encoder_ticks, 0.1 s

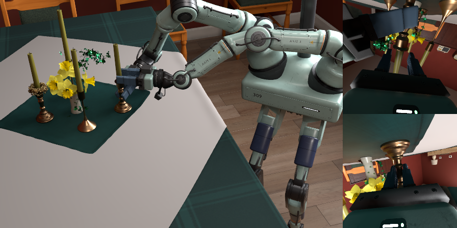R joints 24 40 -52 110 -56 -84 30, 326 -545 65, 94 -5 -35, 5 100 -1, 18. L joints -71 94 -42 48 -9 -39 34, 325 -535 149, 34 -94 2, 94 34 0, 44. Torso joints 278. Camera 1510 396 1021, -70 -43 -58, -50 87 -4
2316,2508,1460,3301,1406,1097,2393,18,1236,3119,1569,2599,1940,1599,2437,44,278

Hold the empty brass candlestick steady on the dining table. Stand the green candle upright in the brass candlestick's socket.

2308,2497,1453,3301,1398,1122,2412,0,1206,3046,1606,2768,1933,1509,2391,44,278
